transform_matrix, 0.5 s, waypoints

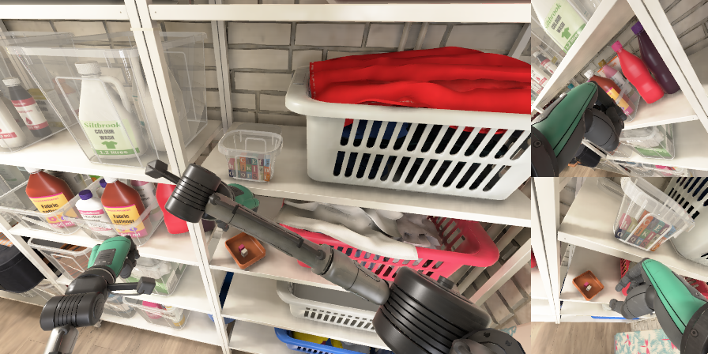R 435 161 1145, 11 14 -98, 94 -34 6, 7, tips 15 31 125, 15 63 125, 7 44 74, -10 41 66, -22 39 60. L 388 411 1016, 46 19 -87, -80 -33 -50, 0, tips 21 -44 80, 18 -48 125, 6 -44 75, -10 -40 66, -22 -38 60. Camera 87 16 1529, 80 15 -58, 18 -98 0
right matrix: 0.330 0.937 0.114 0.435 0.929 -0.344 0.139 0.161 0.170 0.060 -0.984 1.145; gripper: 0.007; thumb: 0.015 0.031 0.125; index: 0.015 0.063 0.125; middle: 0.007 0.044 0.074; ring: -0.010 0.041 0.066; little: -0.022 0.039 0.060
left matrix: 0.385 -0.801 0.458 0.388 -0.923 -0.335 0.190 0.411 0.001 -0.496 -0.869 1.016; gripper: 0.000; thumb: 0.021 -0.044 0.080; index: 0.018 -0.048 0.125; middle: 0.006 -0.044 0.075; ring: -0.010 -0.040 0.066; little: -0.022 -0.038 0.060

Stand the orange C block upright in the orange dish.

right matrix: 0.144 0.947 0.288 0.450 0.986 -0.163 0.043 0.162 0.088 0.277 -0.957 1.281; index: 0.016 0.063 0.125; ring: -0.010 0.041 0.065; little: -0.021 0.039 0.059
left matrix: 0.385 -0.801 0.458 0.388 -0.923 -0.335 0.190 0.411 0.001 -0.496 -0.868 1.017; index: 0.017 -0.047 0.125; ring: -0.010 -0.040 0.067
